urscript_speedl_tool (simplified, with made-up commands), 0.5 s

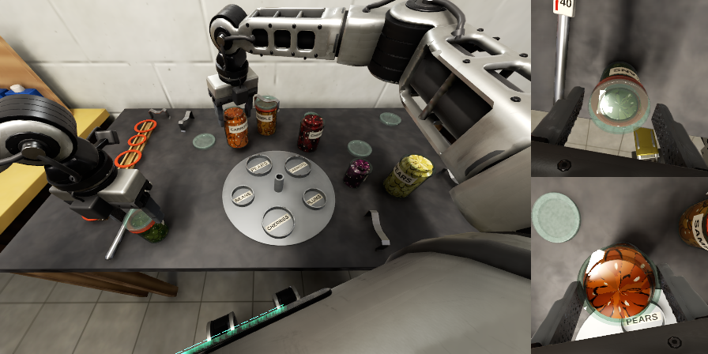R -87 299 455, -11 98 17, 84 0 55, 73. L -256 335 165, 0 100 0, 100 0 -3, 70. Base. Head -20 52. Camera 423, 0 78 62, 100 0 0

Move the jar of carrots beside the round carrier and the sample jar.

right: speedl(in_tool([-0.001, 0.001, 0.018, 0.00, 0.00, 0.00]), a=5)
right: rq_move(108)
left: speedl(in_tool([0.004, -0.010, -0.028, 0.00, 0.03, -0.02]), a=5)
left: rq_move(93)
set_base([0.000, 0.000, 0.000])
set_head([0.00, 0.00])
